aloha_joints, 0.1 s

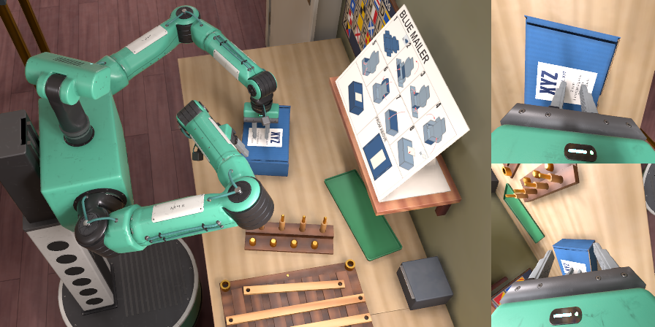R joints 114 16 -98 125 -97 93 35, 461 -19 1039, 48 -15 -86, -82 27 -50, 80. L joints 92 35 -91 99 97 -84 -43, 583 108 949, -4 -14 -99, -96 29 0, 28. Torso joints 587. Base. Camera 291 -955 2373, 12 55 -82, 97 -23 -1
[1.607, 0.606, -1.593, 1.734, 1.692, -1.457, -0.744, 0.25, 1.991, 0.283, -1.718, 2.175, -1.693, 1.620, 0.613, 0.72, 0.587, 0.000, 0.000, 0.000]

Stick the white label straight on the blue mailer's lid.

[1.595, 0.604, -1.597, 1.730, 1.682, -1.450, -0.748, 0.25, 1.990, 0.283, -1.720, 2.172, -1.693, 1.620, 0.612, 0.72, 0.587, 0.000, 0.000, 0.000]
